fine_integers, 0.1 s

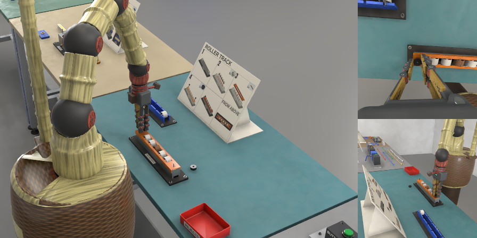R 396 422 79, 0 0 -100, 21 -98 0, 23. Camera -253 -1412 1372, 34 77 -55, 91 -41 0
39617,42160,7881,31204,3287,-70,2275

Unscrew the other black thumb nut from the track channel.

39556,42125,7883,30395,7726,-81,1473
